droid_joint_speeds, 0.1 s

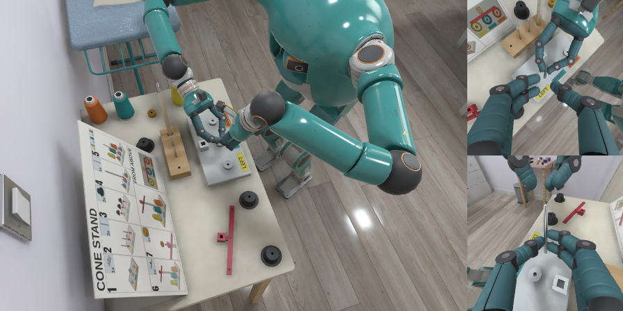R joints 95 59 -68 111 112 -30 51, 472 72 111, -1 89 -46, 100 3 4, 2, tips 0 -9 146, 12 11 147, -12 9 147. L joints 102 77 -51 117 -71 77 -90, 469 121 183, 5 -45 -89, -91 -39 14, 15, tips 0 17 146, 12 -15 147, -12 -15 147. Torso joints 354. Base. Camera 784 523 964, -31 -38 -87, -79 61 2

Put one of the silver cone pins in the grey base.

[0.00, 0.00, 0.00, 0.00, 0.00, 0.00, 0.00, 1.00, 0.000, 0.000, 0.000, 0.000, 0.000, 0.000, 0.000, 0.000, 0.000, -0.05, -0.07, -0.07, 0.05, -0.14, -0.06, 0.11, 0.88, 0.000, 0.000, 0.000, 0.000, 0.000, 0.000, 0.000, 0.000, 0.000, 0.000, 0.000, 0.000, 0.00]
